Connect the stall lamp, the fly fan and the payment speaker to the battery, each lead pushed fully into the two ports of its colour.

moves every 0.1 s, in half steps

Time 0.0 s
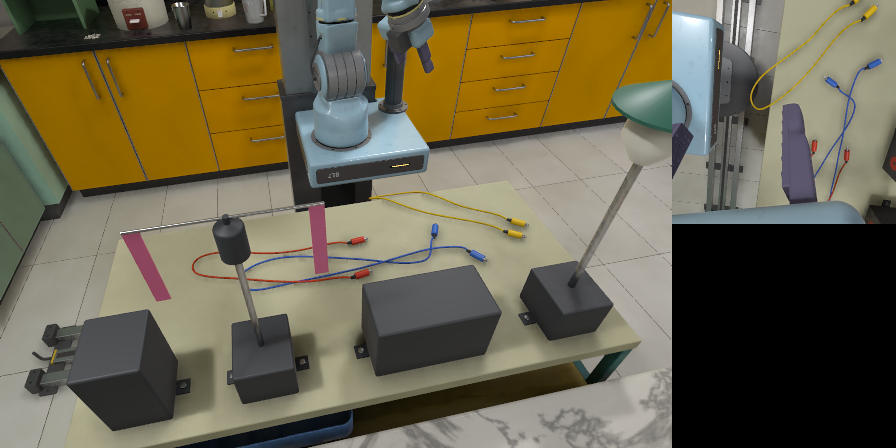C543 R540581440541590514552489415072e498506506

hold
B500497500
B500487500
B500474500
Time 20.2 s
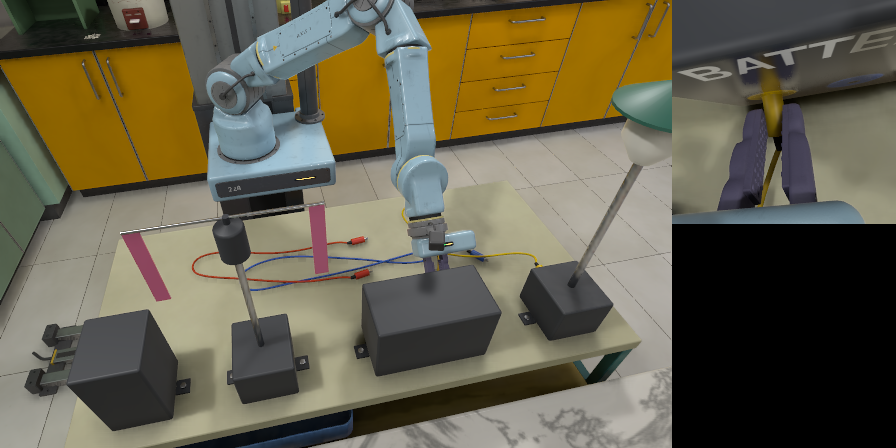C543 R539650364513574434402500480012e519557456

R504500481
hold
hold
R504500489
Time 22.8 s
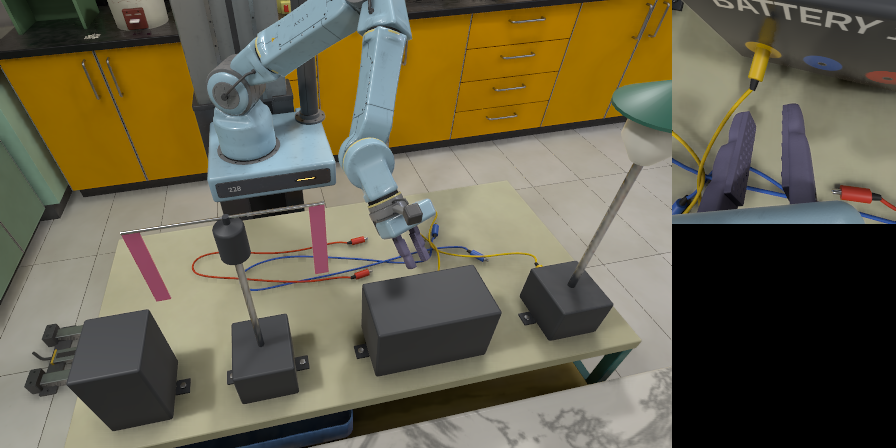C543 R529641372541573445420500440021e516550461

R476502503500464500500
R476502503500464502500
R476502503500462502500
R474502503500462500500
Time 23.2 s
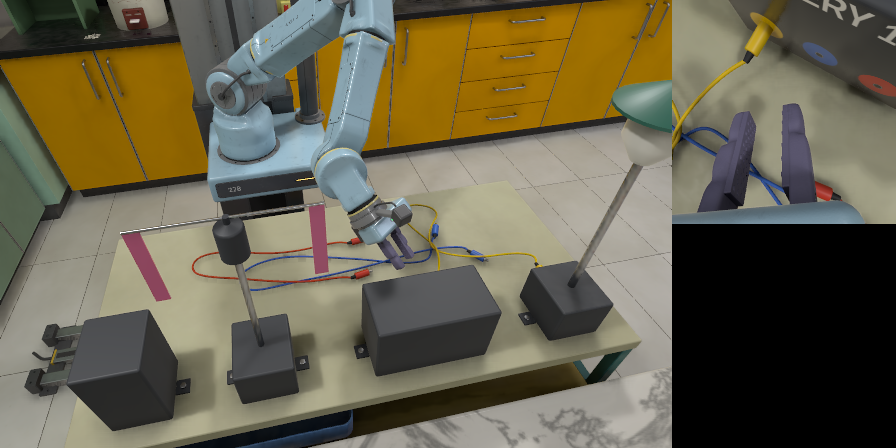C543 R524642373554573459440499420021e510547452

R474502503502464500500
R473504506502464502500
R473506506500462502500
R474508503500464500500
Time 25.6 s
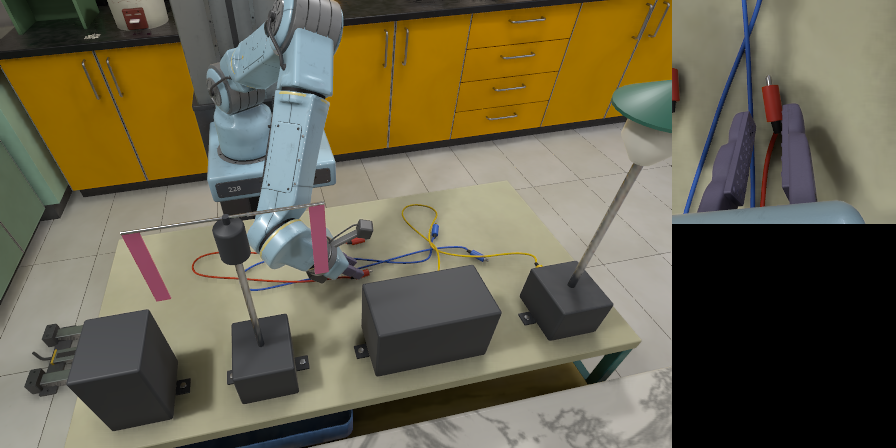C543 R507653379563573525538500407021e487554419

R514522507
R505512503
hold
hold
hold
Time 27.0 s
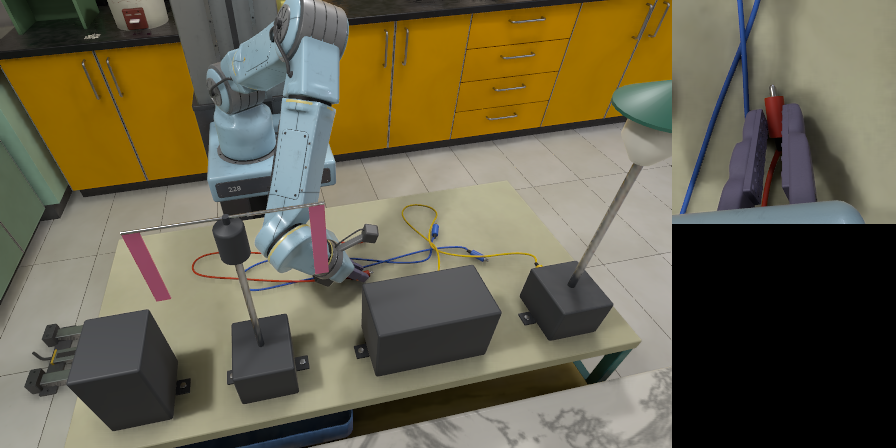C543 R509656380563573525538500407012e489556419

R505464495500512500500e504478522
R507454492500522500500e508470531
R510456490500528500500
R508470488500534500500
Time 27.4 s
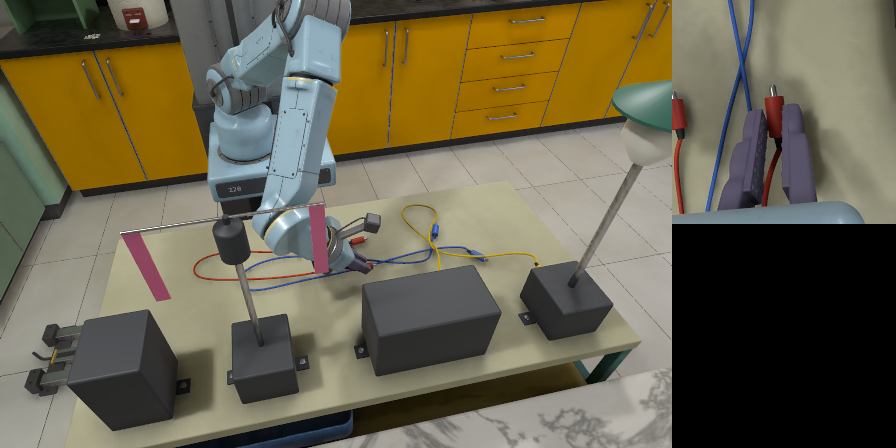C543 R510648378566574516524500403012e490550425

R504488491500536500500
R504498489500538498500
R504498489500538498500
R504498491500538500500
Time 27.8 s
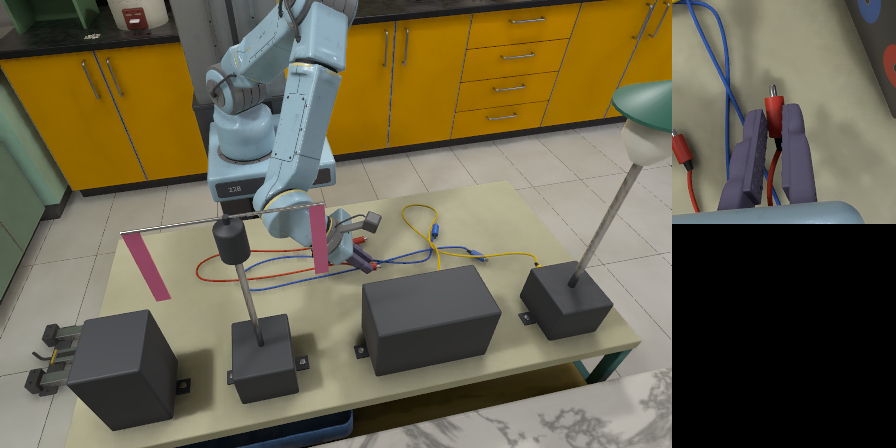C543 R511646376568573497496500400012e493548430

R504498491500538500500
R502498491500538500500
R502498491500538500500e532502534
R502498491500538500500
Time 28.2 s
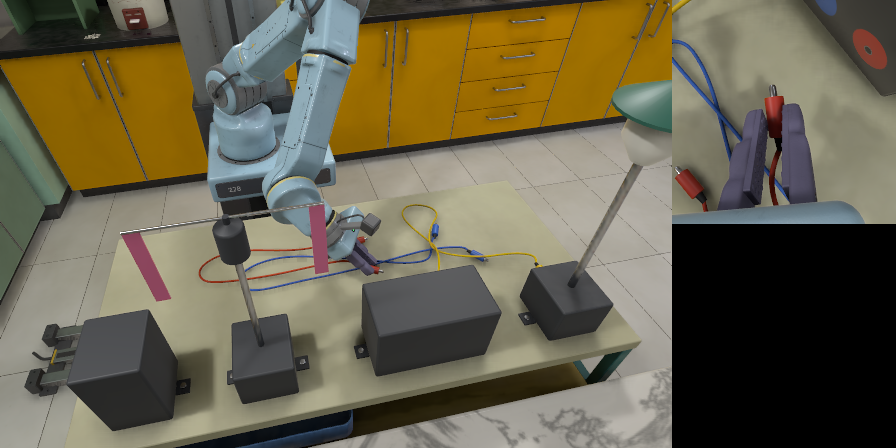C543 R511646374564574479468500405012e499547436

R503498493500538500500
R502498491500538498500
R502498491498538498500
R502498491498538500500
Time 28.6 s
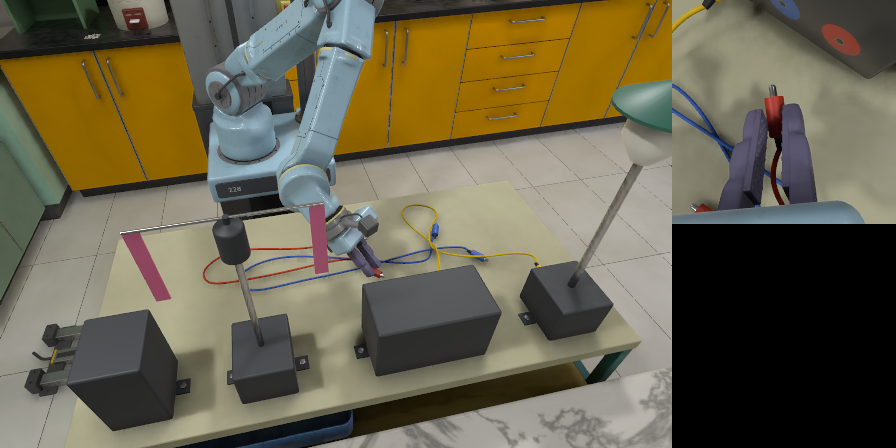C543 R512646372556573461442500418012e505548444

R501498494500538500500
R501498494500536500500
R500498492500536500500
R501498494500538500500
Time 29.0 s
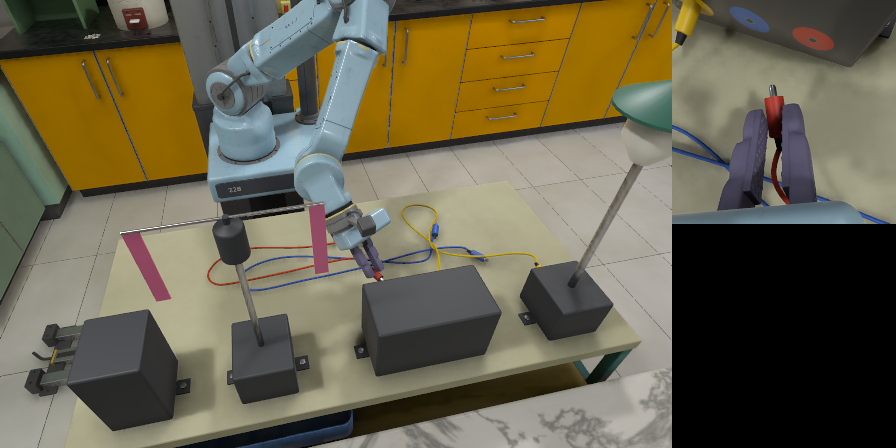C543 R512645371542574447422500438012e511549451

R501498494500538500500
R501498494500538500500
R500500492500538500500
R501506485500534500500
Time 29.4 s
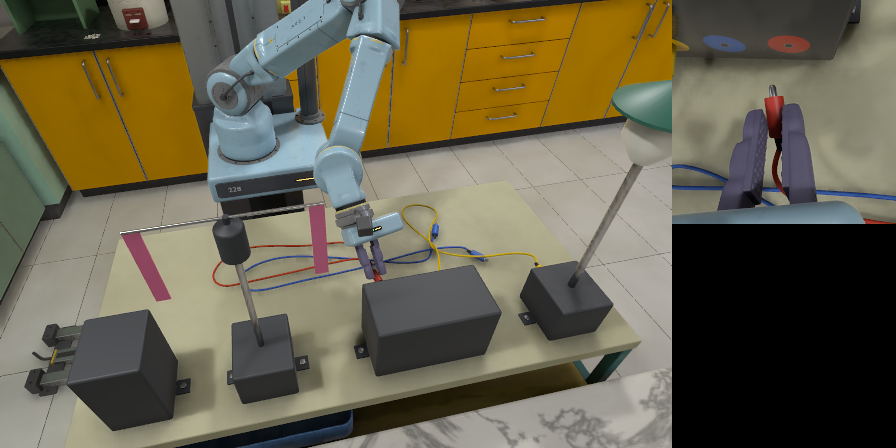C543 R512645369525574437407500463012e515551458

R502512479500530500500
R503516475500522500500
R505518474500514500500
R503512483500508500500
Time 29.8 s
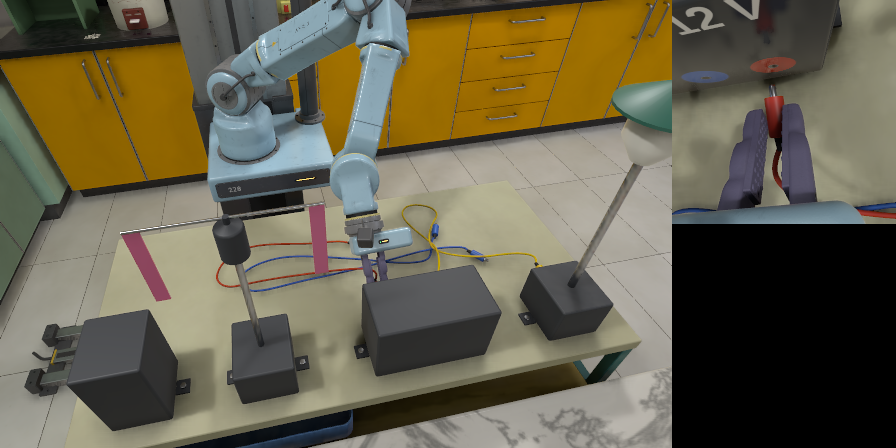C543 R512648364514574434402500479012e518555457

R501504494
hold
hold
R501500496
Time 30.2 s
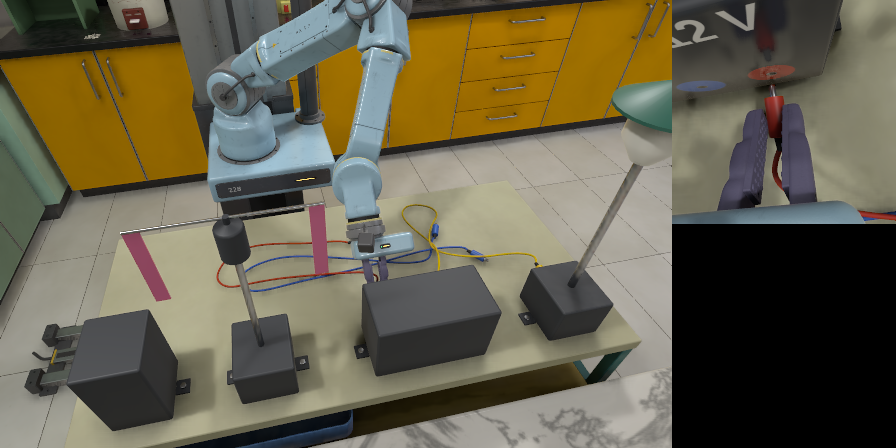C543 R512649363513574434402500481012e518556456

R500500492
R501502487
R501502487
R501500487
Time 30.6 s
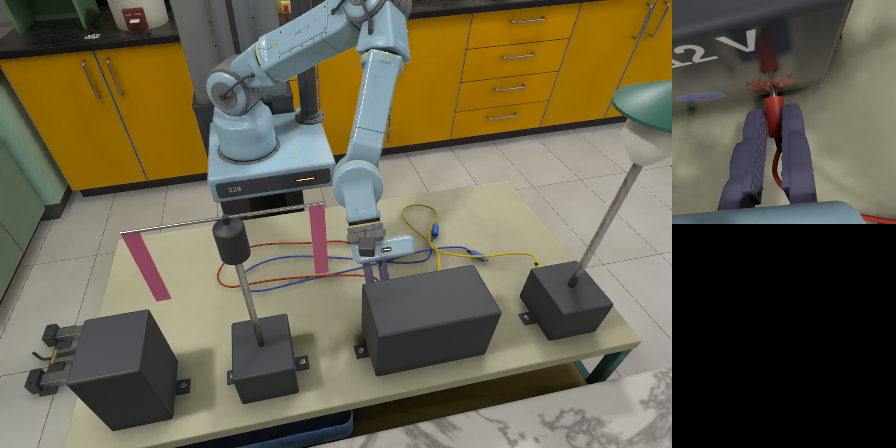C543 R513649361513574434402500481012e517556454

R503498487
R505498483
R504500479
R505500476
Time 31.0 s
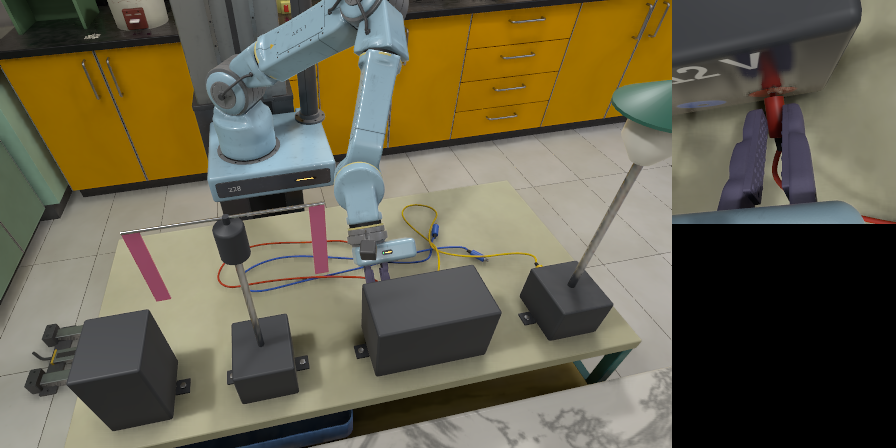C543 R513649360513574435402500480012e515555452

R505500476
hold
hold
hold
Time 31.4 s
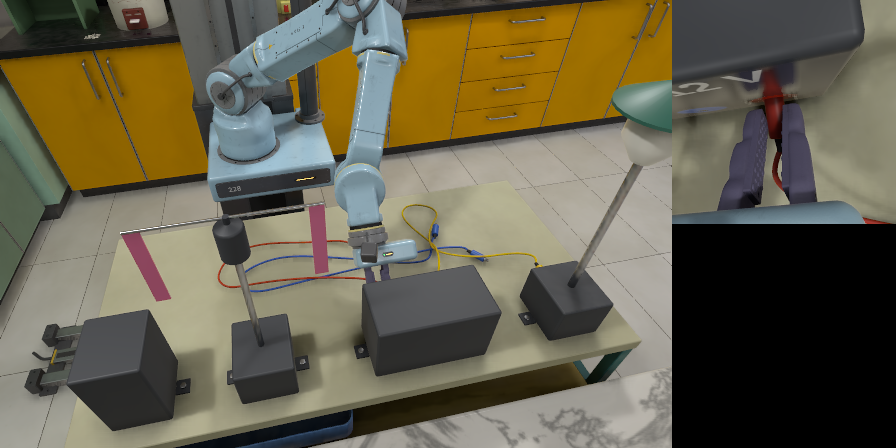C543 R513649359513575435402500480012e514554451

R504500489
R501500496
R500500500
R500500502
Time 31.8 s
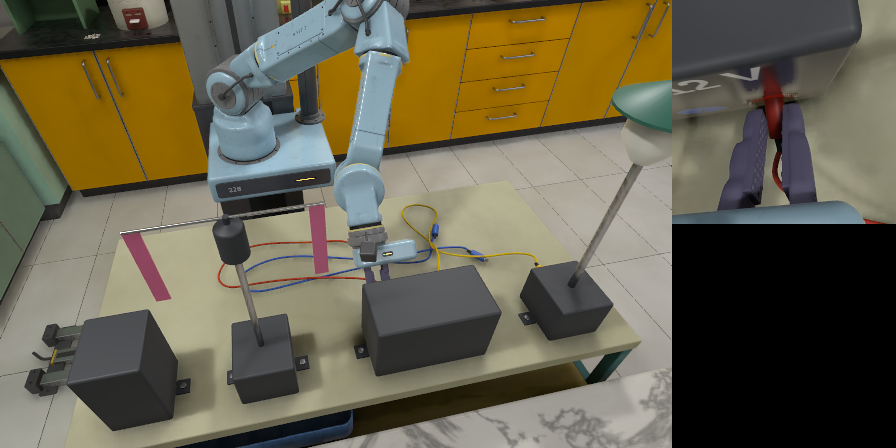C543 R513649359513574434402500480012e516555452

hold
hold
R500500502500500500510
R500500502500500500509
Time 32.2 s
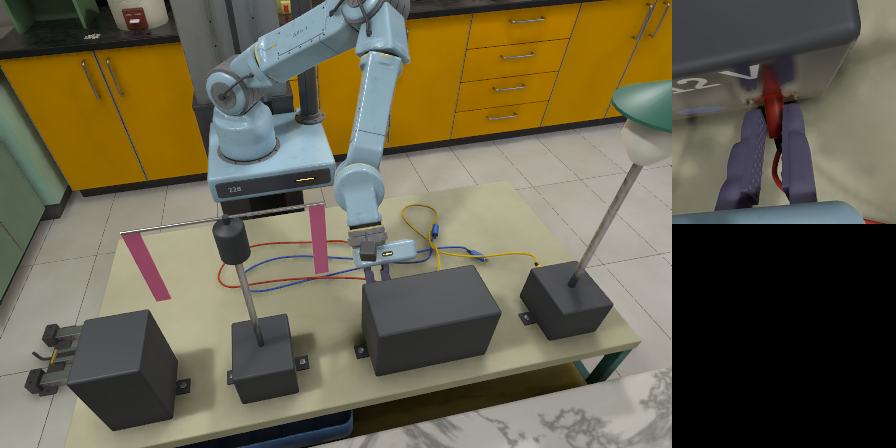C543 R513649359513574434402500481018e516556452

R500500502
R500500502
hold
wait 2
R498486509
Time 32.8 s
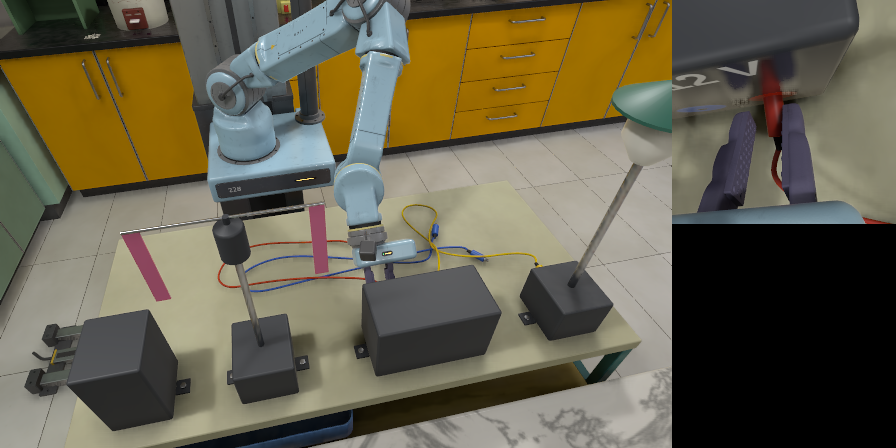C543 R513649359513574434402500481021e516556453

R492470518
R486458531500494500500
R486458542500486500500
R490474541500476500500
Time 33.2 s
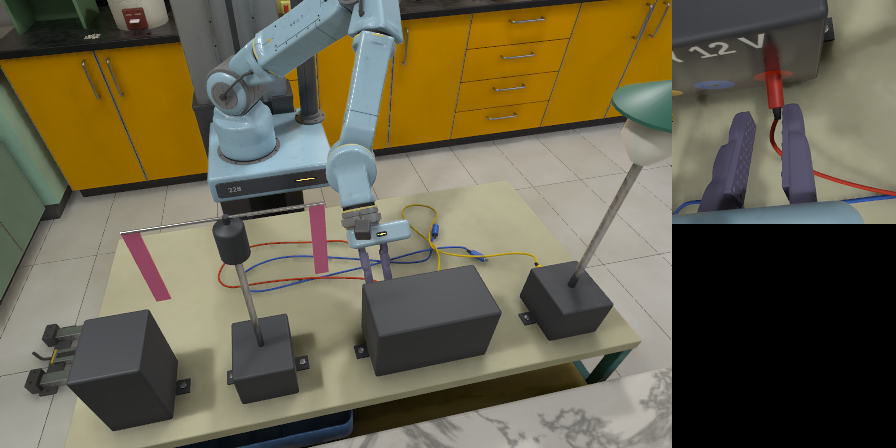C543 R511641365517574434403500475021e513548458

R494492530500468500500
R495504524500466502500
R493504526500464502500e494496489
R494502528500464500500e488494484
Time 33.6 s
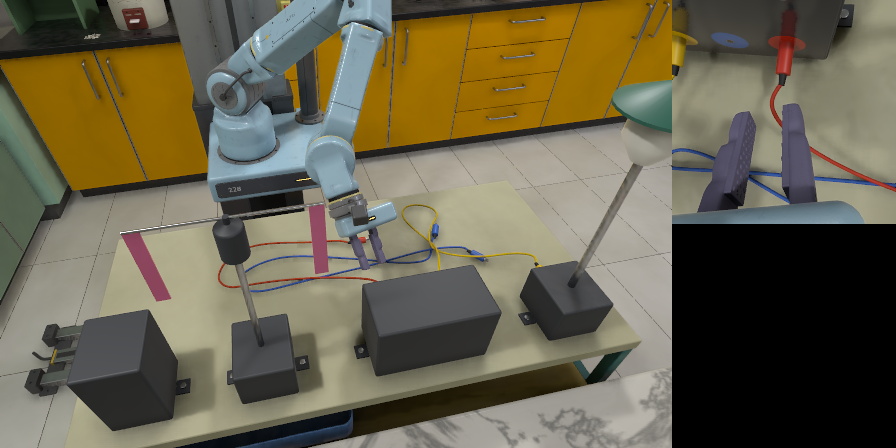C543 R510641372532574441412500452021e511545458

R493504526500464500500
R493504526500464500500
R496504527500464500500
R494504528500464502500
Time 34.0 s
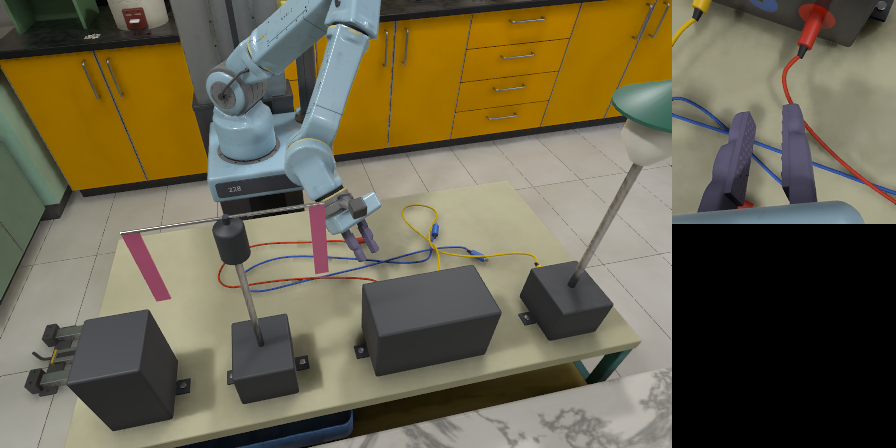C543 R508641378547574451429500430021e507543453

R491502526500464502500
R492504528502464500500
R492504528502464500500
R494506528500464500500
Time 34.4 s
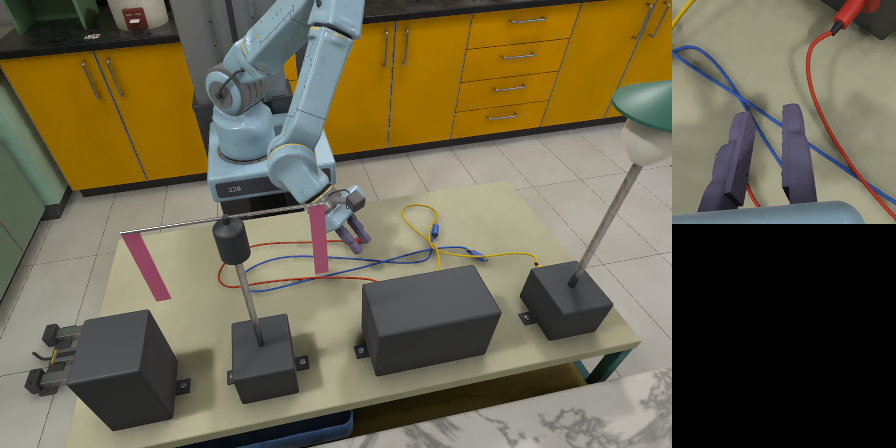C543 R507642384558574466450500413021e500540447

R492508528500462500500
R492512528500464502500
R492514528500464502500
R492514528500464502500
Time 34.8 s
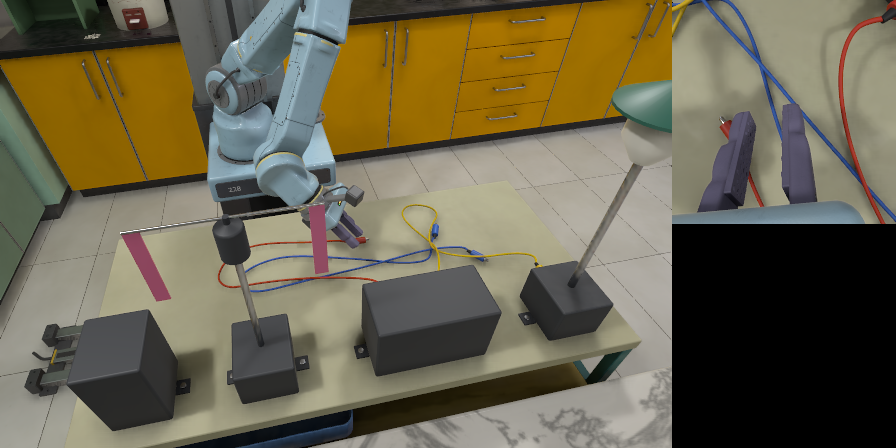C543 R505644390565574483475499403021e495540441

R490516529502464502500
R490516531502464500500
R490514529500464500500
R491512524500466502500e492510481
